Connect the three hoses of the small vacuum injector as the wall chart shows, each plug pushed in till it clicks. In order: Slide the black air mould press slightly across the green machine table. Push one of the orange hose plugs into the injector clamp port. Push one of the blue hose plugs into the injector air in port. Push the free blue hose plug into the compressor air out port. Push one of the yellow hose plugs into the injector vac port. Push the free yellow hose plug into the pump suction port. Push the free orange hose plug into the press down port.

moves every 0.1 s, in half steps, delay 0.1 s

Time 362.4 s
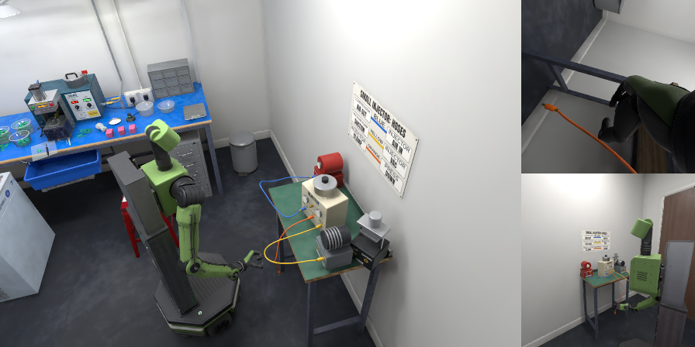C540 R478909536593536504499492600014t517526606i517568607m506543574r490540566e394837485

R500544502e500544502
R500544502e500544500
R500546500e500544502
R500544500e500544500
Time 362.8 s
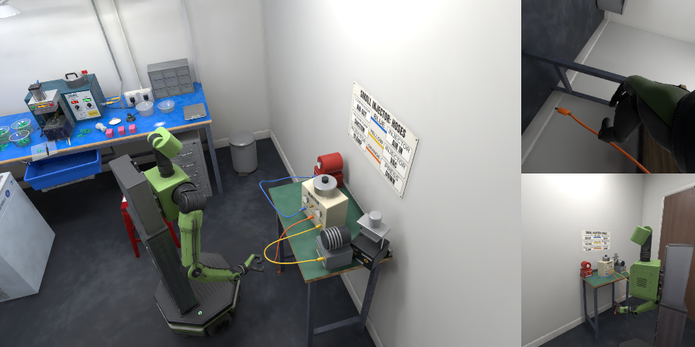C540 R478919536593536504499492600014t517526606i517568607m506543574r490540566e393846485

R500546500e500544502
R500546500e500544500
R500546500e500546502
R500544500e500544500
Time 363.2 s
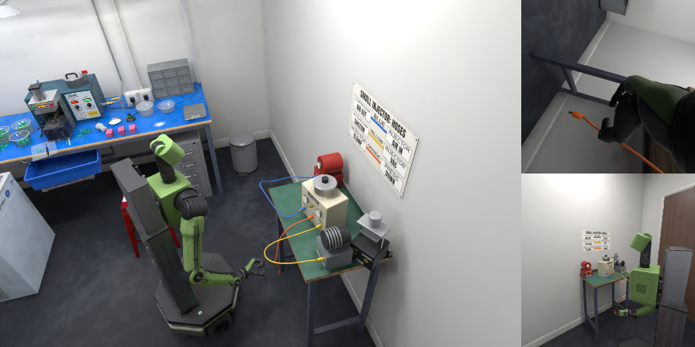C540 R478929536593536504499492600014t517526606i517568607m506543574r490540566e394856485

R500544500e500544498
R500538500e497542495
R500530500e496536491
R500522500e497526495
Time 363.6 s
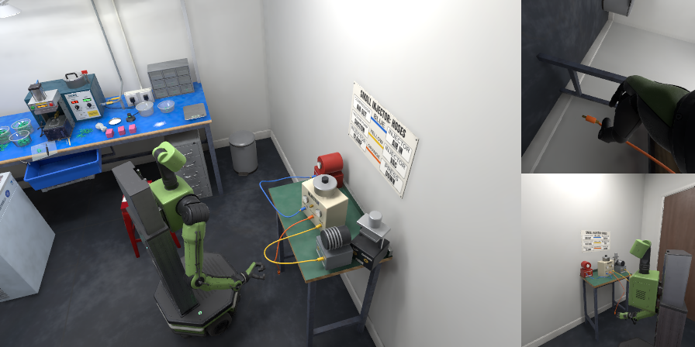C540 R478938536593536504499492600014t517526606i517568607m506543574r490540566e393866484

R498514500e500514498
hold
hold
hold
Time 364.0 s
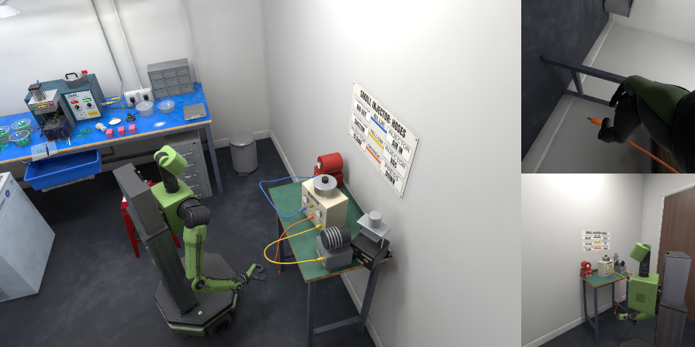C540 R478941536593536504499492600014t517526606i517568607m506543574r490540566e393869484

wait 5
B500500502
B500500506
B500500513
B500500520
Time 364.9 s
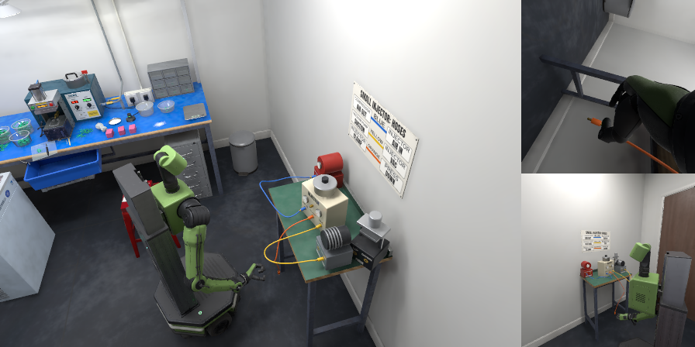C540 R478941536593536505498492600014t517526606i517568607m506543574r490540566e393869484

B500500527
B500500533
B500500539
B500500544
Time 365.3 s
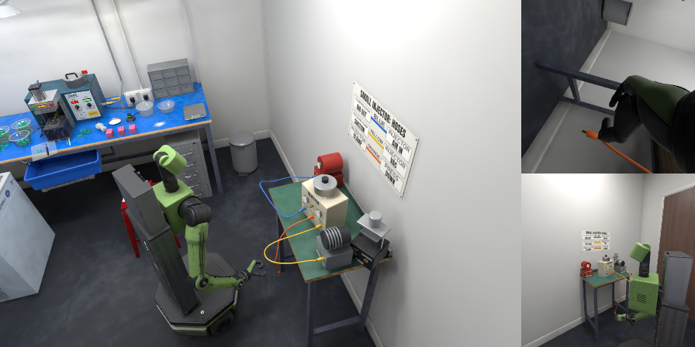C540 R478941545593536512491492599014t517526606i517568607m506543574r490540566e398869486

B500500550
B500500555
R500500502 B500500560
B500500565
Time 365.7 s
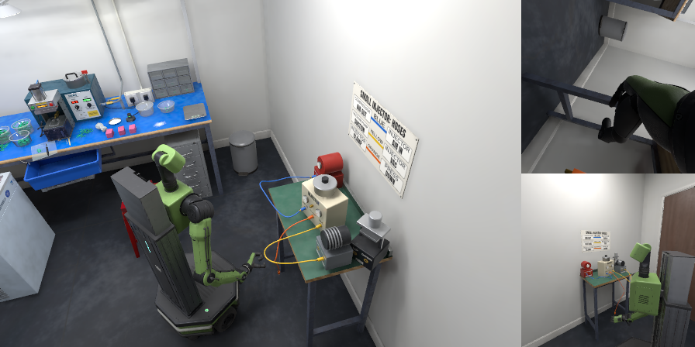C540 R477941561590536525476492597014t517526606i517568607m506543574r490540566e405869491

B500500569
B500500573
B500500576
B500500579
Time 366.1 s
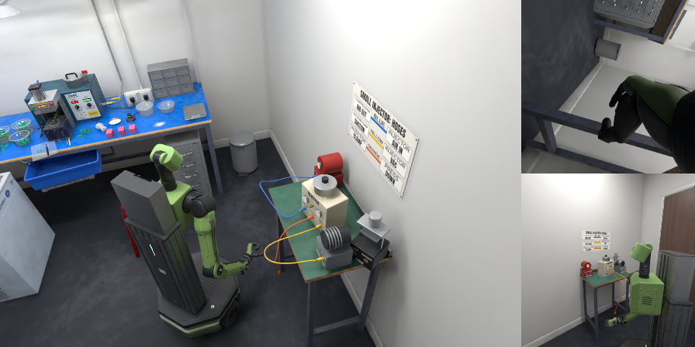C540 R471941584583536543457492590014t517526606i517568607m506543574r490540566e415869501

B500500581
B500500584
B500500586
B500500587
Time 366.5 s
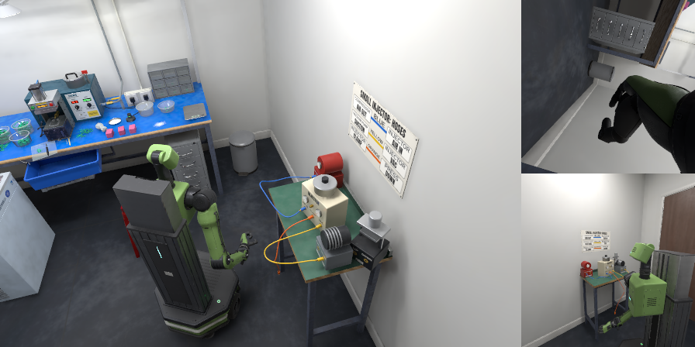C540 R457941608570536561437492577014t517526606i517568607m506543574r490540566e423869514

B500500586
B500500586
B500500586
B500500585
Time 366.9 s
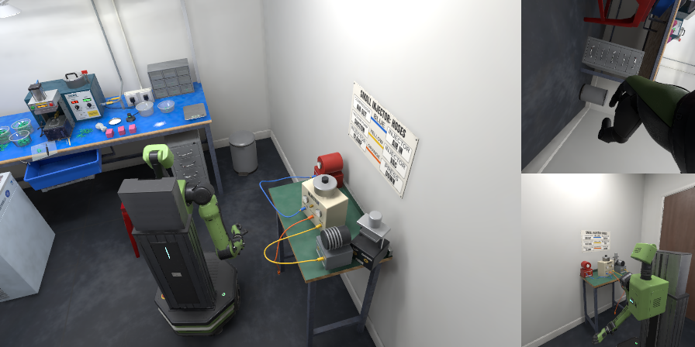C540 R438941629552536577419492559014t517526606i517568607m506543574r490540566e428869529

B500500584
B500500582
B500500578
B500500576
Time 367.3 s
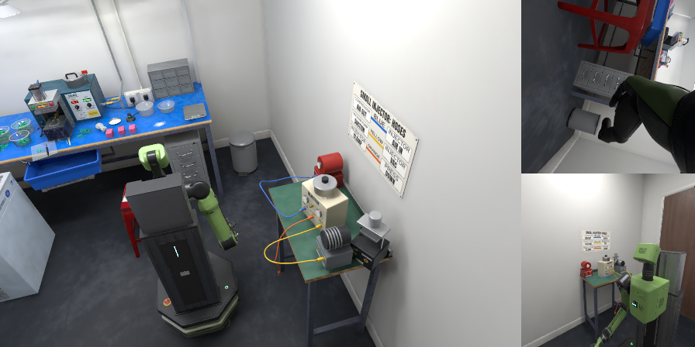C540 R414941644532536588407492537014t517526606i517568607m506543574r490540566e429869545

B500500572
B500500568
B500500564
B500500560
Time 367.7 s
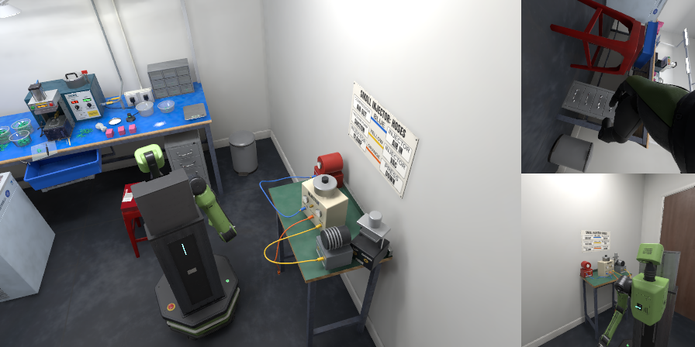C540 R390941652512536593402492516014t517526606i517568607m506543574r490540566e427869559

B500500555
B500500549
B500500543
B500500537
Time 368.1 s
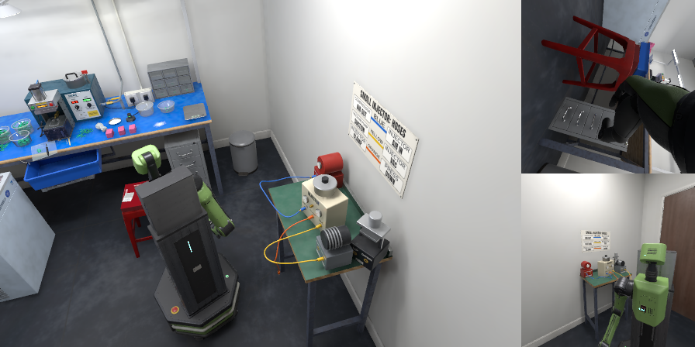C540 R372941655496536593400492499014t517526606i517568607m506543574r490540566e423869569

B500500531
R502498500 B500500525
B500500519
R502500500 B500500512
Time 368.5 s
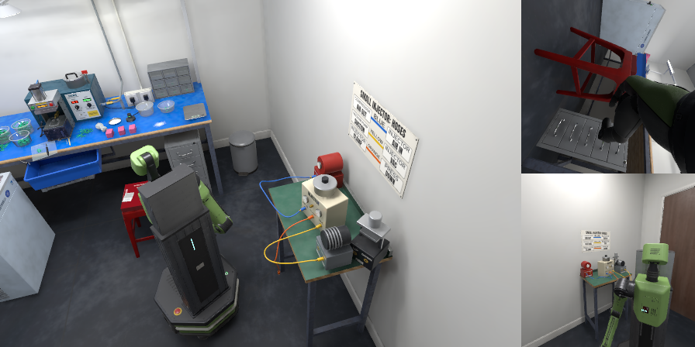C540 R361941655487536593401492490014t517526606i517568607m506543574r490540566e420869575

hold
B497500498
B490500492
B481500484
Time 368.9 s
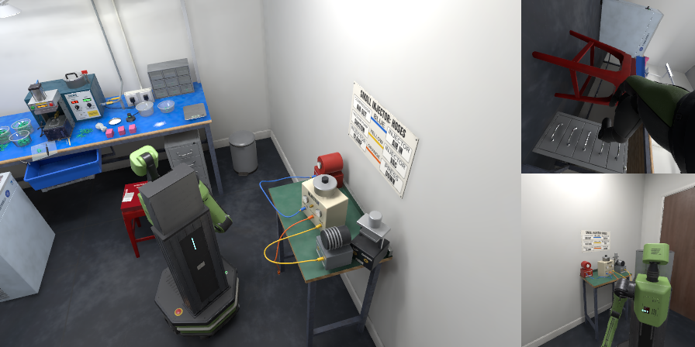C540 R359941654485536592401492488014t517526606i517568607m506543574r490540566e420869575

B472500476
B464501469
R502500500 B457501464
B450502459
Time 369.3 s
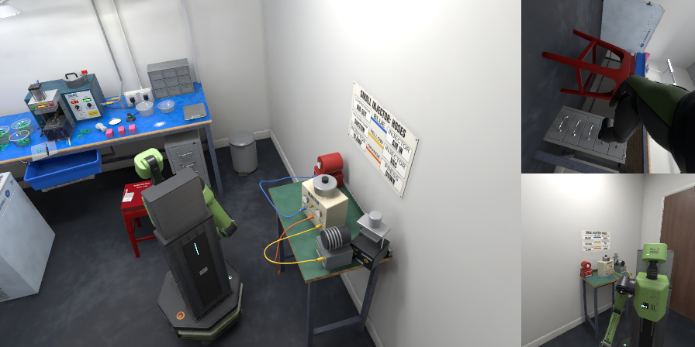C540 R373941647491536593401492494014t517526606i517568607m506543574r490540566e430869564

B444502454
B439503451
B435503448
B431503445
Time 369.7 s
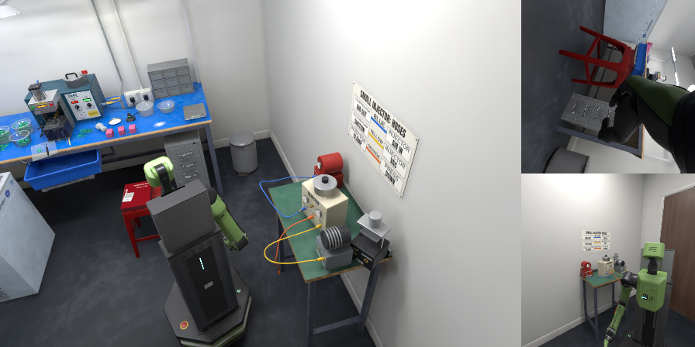C540 R403941627504536593401492507014t517526606i517568607m506543574r490540566e447869537

B429504444
B429504442
B429504443
R500500500 B430504445
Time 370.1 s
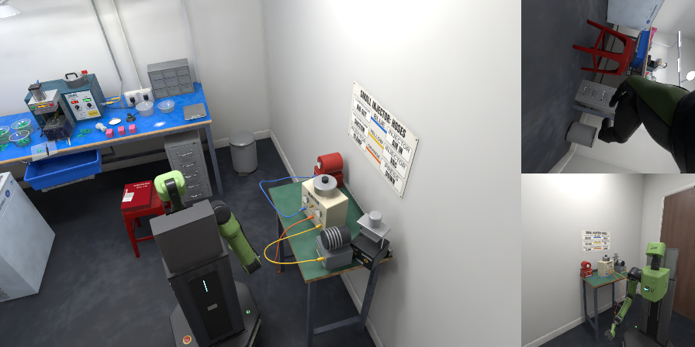C540 R436941596519536591403491524014t517526606i517568607m506543574r490540566e464869500

B432504446
B436503449
B440503453
B445503456
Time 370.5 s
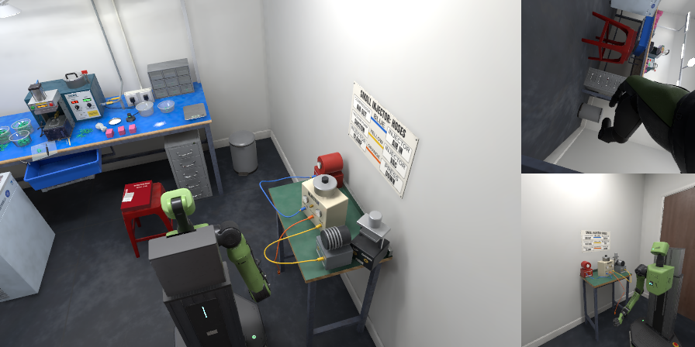C540 R462941561534536587408491539014t517526606i517568607m506543574r490540566e474869462

B451502461
R498500500 B459502469
B467501474
B475501480
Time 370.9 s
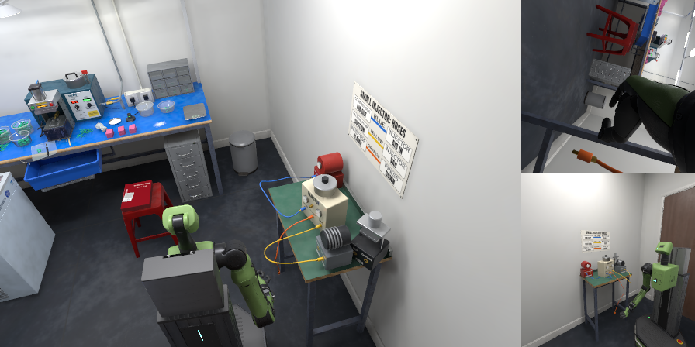C540 R477941533544536582414491550014t517526606i517568607m506543574r490540566e478869433

R498500502 B483501487
B491501494
hold
hold
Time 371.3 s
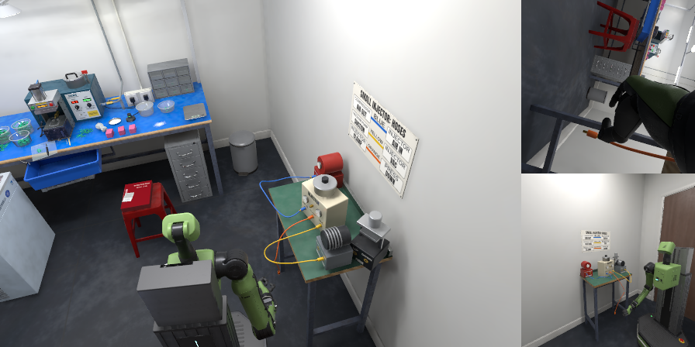C540 R482941522548536580416491554014t517526606i517568607m506543574r490540566e478869422

hold
hold
B500500500
hold
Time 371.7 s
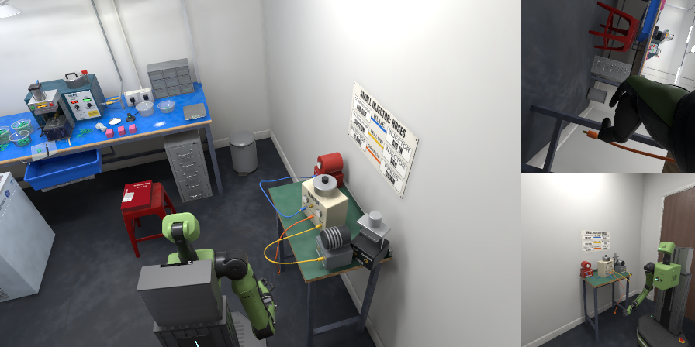C540 R481941522548536580416492554014t517526606i517568607m506543574r490540566e478869423

hold
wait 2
R509506506503500497500
R521512514507500494500
R532516524509500492500
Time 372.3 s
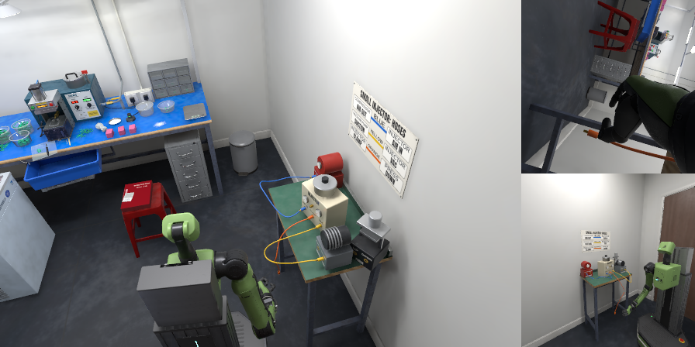C540 R483942523548534581416492553014t517526606i517568607m506543574r490540566e478870424

R535516531509500492500
R539514539509502492500
R540512545507502494500
R539508549503504495500
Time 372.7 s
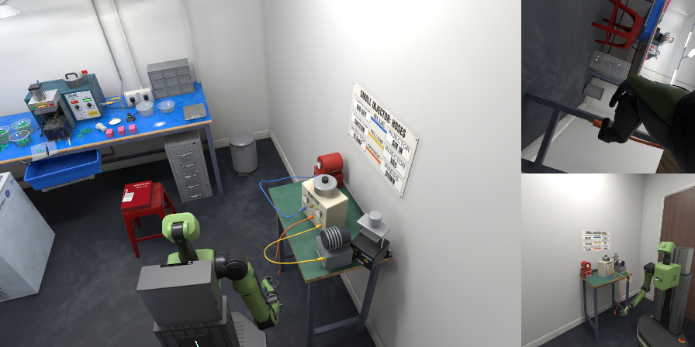C540 R491944530550526583415493553014t517526606i517568607m506543574r490540566e480872434

R533504550500506498500
R524500538
R515500523
R506500511
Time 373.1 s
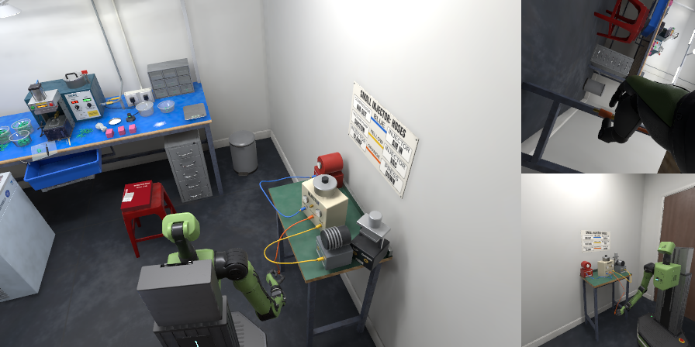C540 R497945539552525582417494555014t517526606i517568607m506543574r490540566e481873445

hold
hold
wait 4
R503500505t500501500i500499500
R506500509500502500500t500503499i500497499m500500498r500500498
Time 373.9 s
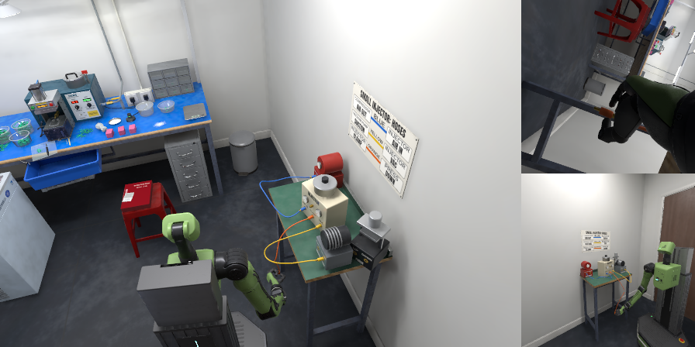C540 R497945540553525581417494556014t517526606i517568607m506543574r490540566e481873446

R504500509t500504500i500495500m500501500r500501500
Rt500504500m500500501r500500501
Ri500496501r500500501
Rt500502500i500495500
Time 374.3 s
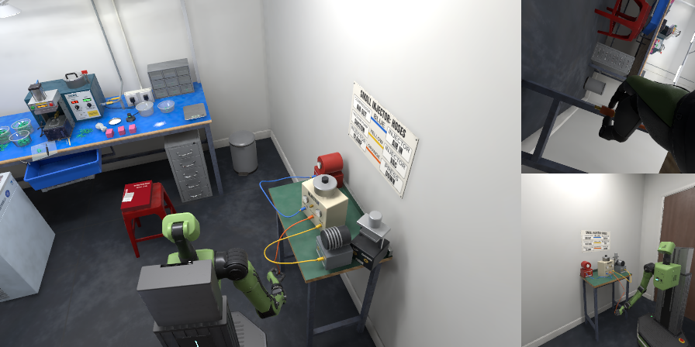C540 R498945542553525581418494556008t517530606i518563608m506543574r490540566e481874448

Rt500502500
Rt500503500i500495500
Rt500503500i500495500
Rt500500499i500498499m500500499
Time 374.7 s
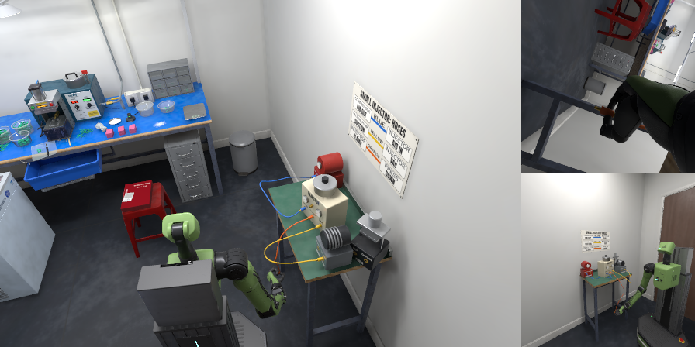C540 R498945542553525581418494556004t517532607i518559608m506543574r490540566e481874448

Rt501502498i501497497m500500497r500500497
Rt501505497i501495496
Rm500500497r500500497
Rt500506498i501494498m500500497r500500497
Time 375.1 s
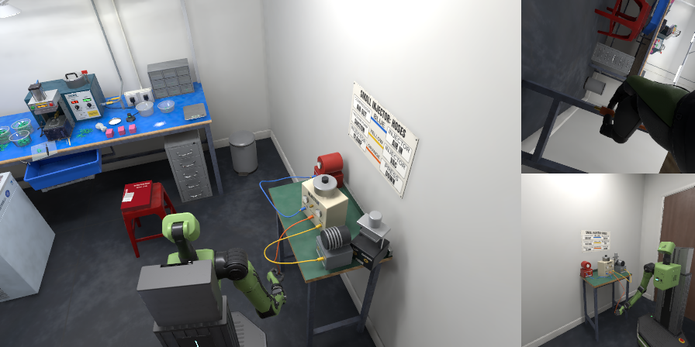C540 R498945542553525581418494556002t518533606i518558607m506543572r490540564e481874448

Rm500500497r500500497
Rm500500497r500500497
Ri501494497m500500497r500501497
hold
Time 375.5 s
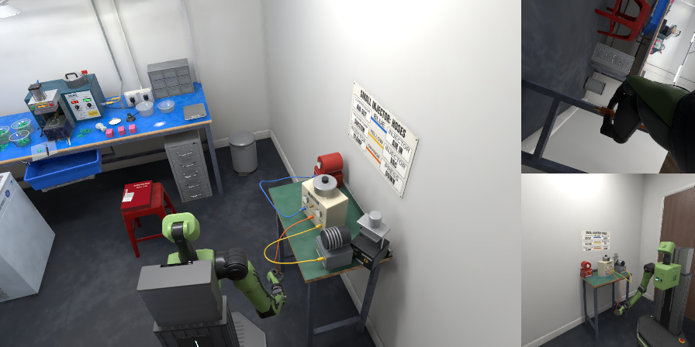C540 R498945541553525581418494556002t517533606i518558608m506543568r490540560e481874448

Rt501504498i501495498m500500498
Rt500501499i500498499m500500501r500499501
Rt500499500i500501500
Rt500498500i500502500
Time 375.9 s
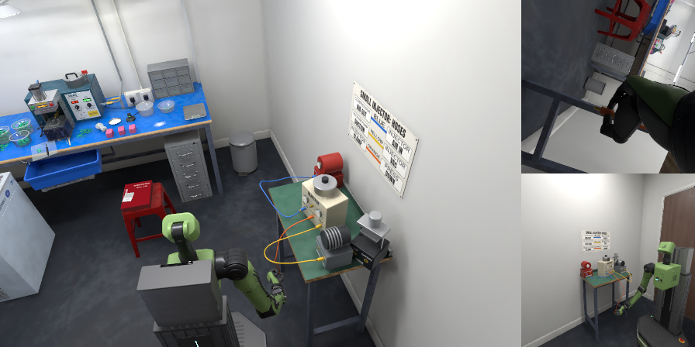C540 R498945541553525581418494556003t518533606i518559608m506543567r490541559e481874448

Rt500496500i500503499
Rt500495501i500504499
Rt499497500i499505500m500500503r500500503
Rt500499500m500500505r500500505
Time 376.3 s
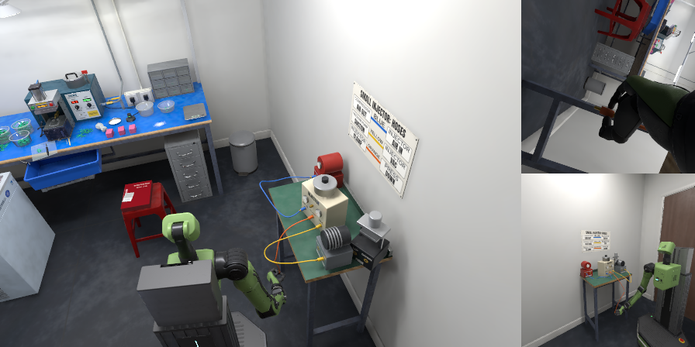C540 R498945541553525581418494556009t517528607i518563607m506543567r490540560e481874448

Rm500500505r500500505
R502498502t500501500m500500504
Rt500504500i500495500r500500502
Rt500505500i501495500
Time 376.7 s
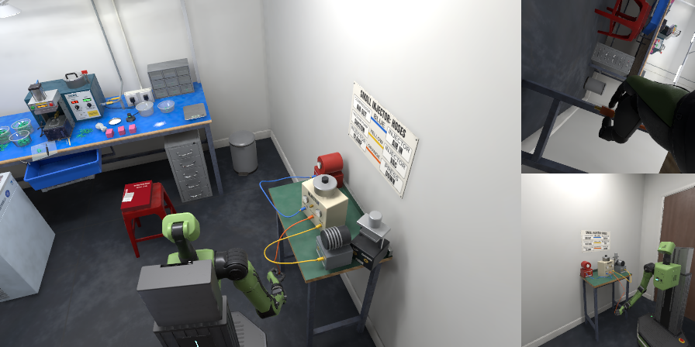C540 R499945542553525581418494556009t517529607i517564608m506543574r490540565e482873448

R500500500i501495500
Ri501495500
Rt500499500i500499500
Rt500499498i500498498
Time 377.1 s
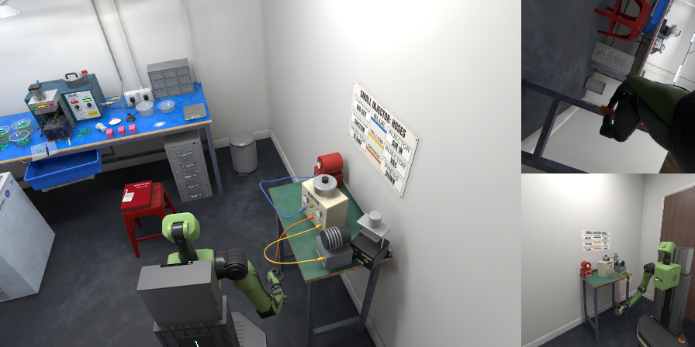C540 R499945542553525581418494556004t517532607i518560609m506543574r490540566e482873448

Rt501502498i501496497m500500497r500500497
Rt501505497i501495497
Rt501506498i501494498m500500497r500500497
Rm500500497r500500497
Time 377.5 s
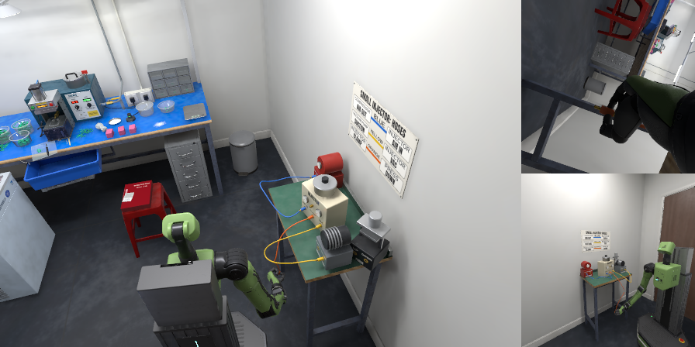C540 R499945542553525581418494556003t518533605i519559607m507543571r490540563e482873448

Rm500500497
Rt500505498i501494497m500500497r500500497
Rm500500497r500501497
hold
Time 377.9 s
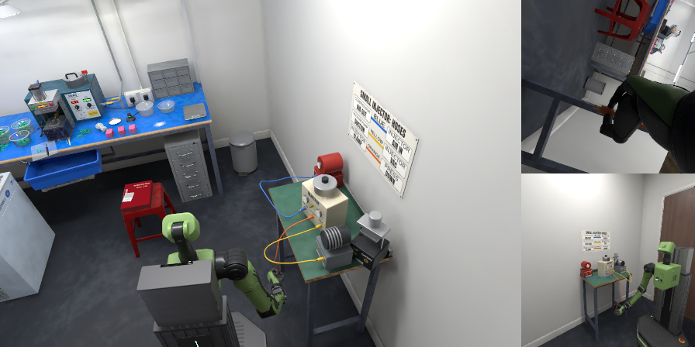C540 R499945542553525581418494556002t518534606i519558608m507543568r490540560e482873448

Rm500500497r500501498
R500498500t501507497i502491496m500501498r500501498
R495488495501496494500t502514492i503485491r500501499
R491476486501492485500t503522486i504479485
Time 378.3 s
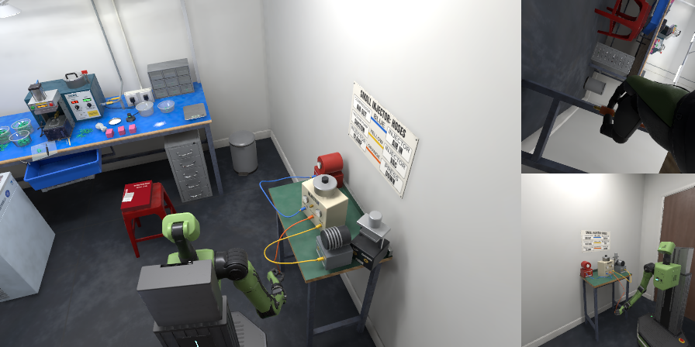C540 R498944542553525581417494556002t518534606i519558608m507544564r490542557e482873448

R485458477503488477500i504479485m500501499r500501500
R477444470502484469500t503523486i505478485r500501499
R474436465501484467500
R473434461501482465500m500500499
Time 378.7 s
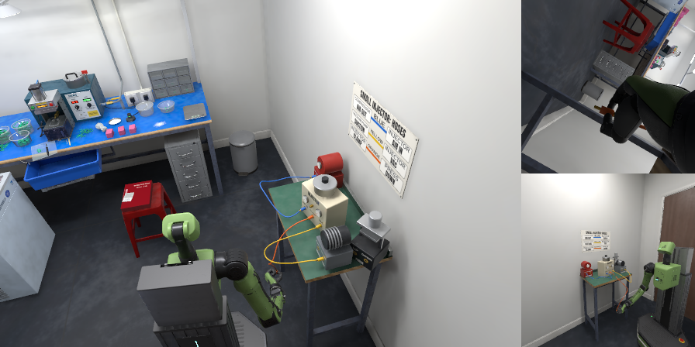C540 R494934537549514586413510548002t518534606i519557608m507545564r490543556e485871436

R471432461499482465500
R469432462497482466500
R467432462497482468500
R467434462497480468500
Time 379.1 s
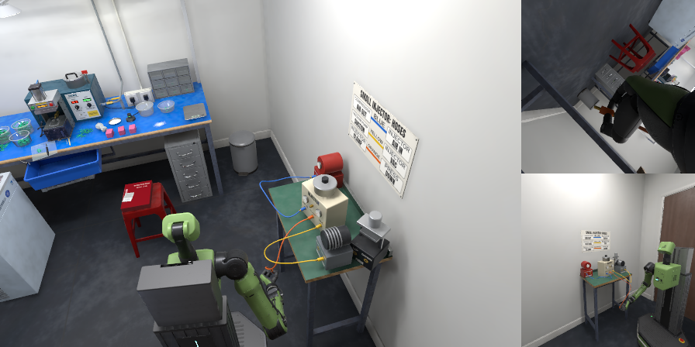C540 R488920528540504592413532536001t518534606i518557608m507545563r490543556e491863420

R465434462495480466500
R463436463495480466500
R463438463495478468500
R462438463496478470500
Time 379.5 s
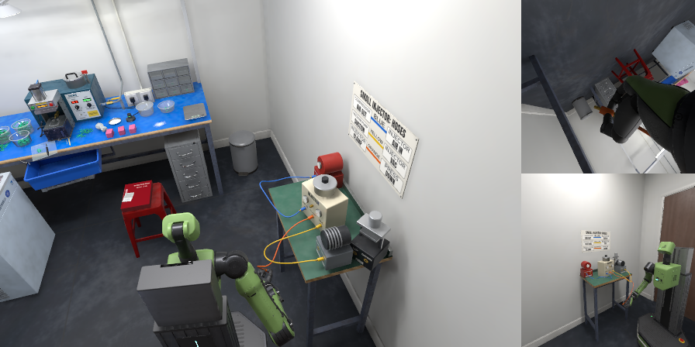C540 R480906520526500596419554522001t518535606i518557608m507545563r490543556e497853409

R460438464494478471500
R460442466494478471500
R469456472495482478500
R480472482497488486500
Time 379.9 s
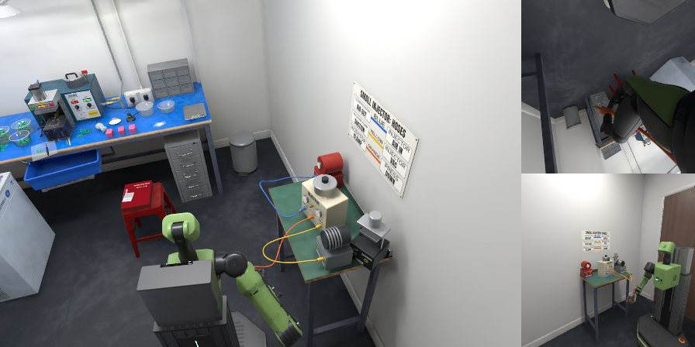C540 R471893513510500599430571507001t518535606i518557608m507545563r490543556e505842403

R490486492498494492500
hold
hold
hold
hold
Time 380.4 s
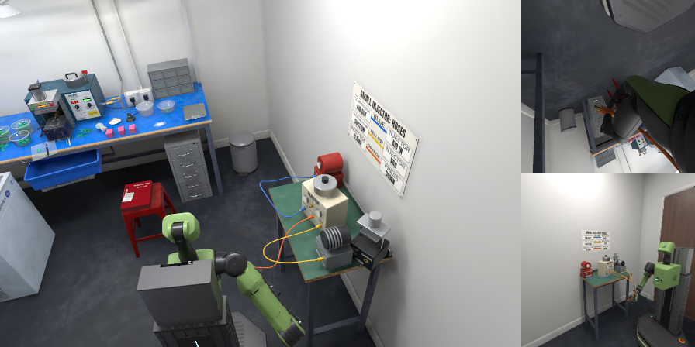C540 R469891511506501600434575504001t518535606i518557608m507545563r490543556e507839402

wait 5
B500500498
B500500491
B500500479
B500500467
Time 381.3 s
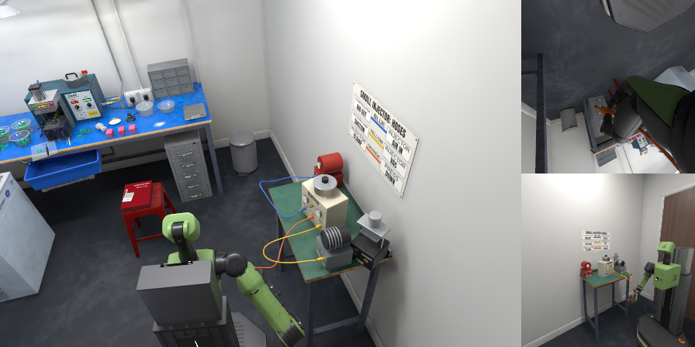C540 R470891510508501600434575505001t518535606i518557608m507545563r490543556e507839402

B500500456
B500500447
B500500438
B500500432
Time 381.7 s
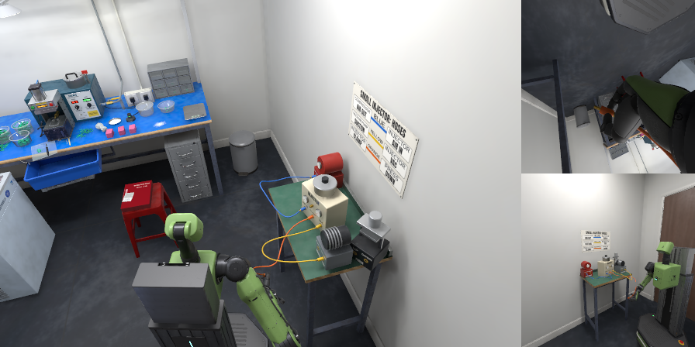C540 R482891500524501597435575515001t518535606i518557608m507545563r490543556e500839386

B500500426
B500500423
B500500420
B500500420
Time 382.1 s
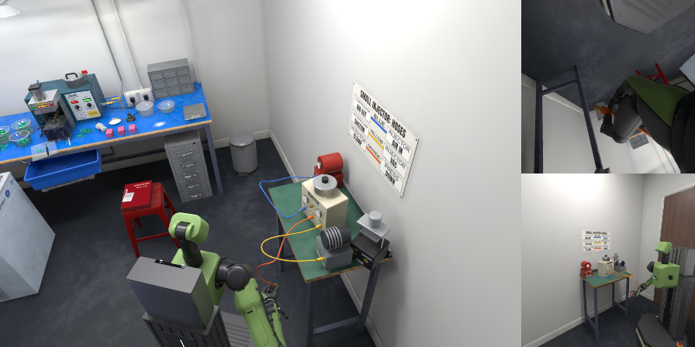C540 R494891485543501590440575528001t518535606i518557608m507545563r490543556e492839373

B500500423
B500500426
B500500431
B500500438
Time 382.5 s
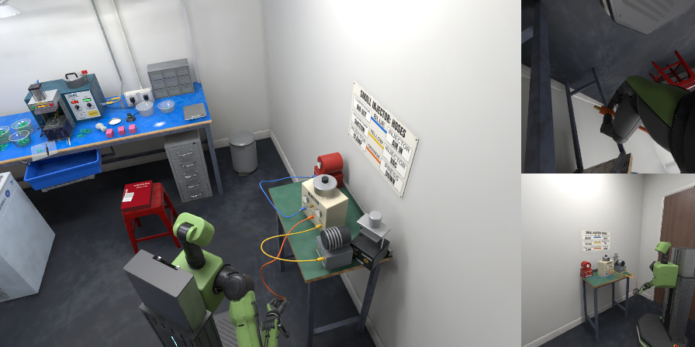C540 R505891466562501578447575541001t518535606i518557608m507545563r490543556e476839356

B500500446
B500500455
B500500466
B500500477
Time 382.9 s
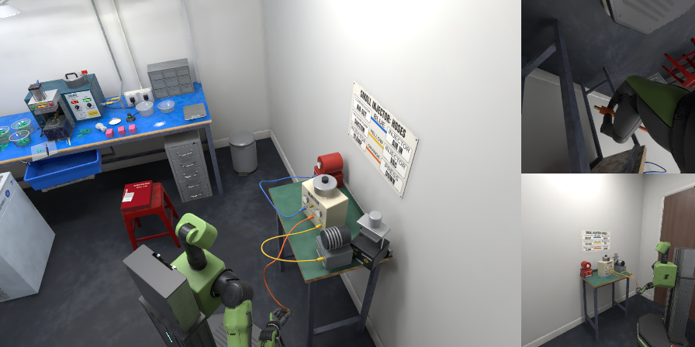C540 R509891452573501568454575548001t518535606i518557608m507545563r490543556e463839347

B500500489
hold
hold
B500500500
hold
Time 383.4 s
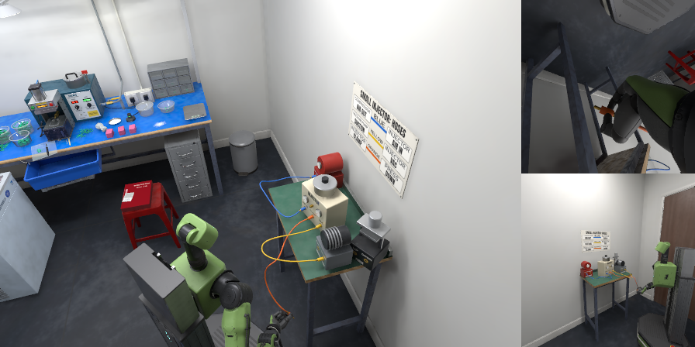C540 R509891449575501566456575550001t518535606i519557608m507545563r490543556e459839345

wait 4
R502498502505494497500
R505494503511488494500
R507490505518482490500
R509484504524478487500
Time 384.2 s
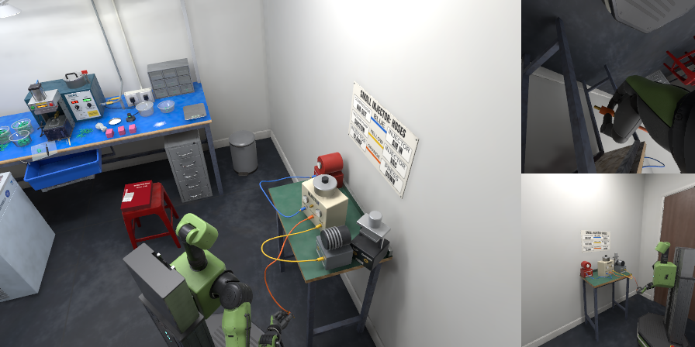C540 R510890449573497569455574551001t518535606i519557608m507545563r490543556e461838345

R510482500526474486500
R509478496524474487500
R511476494524474487500
R512472491526474488500
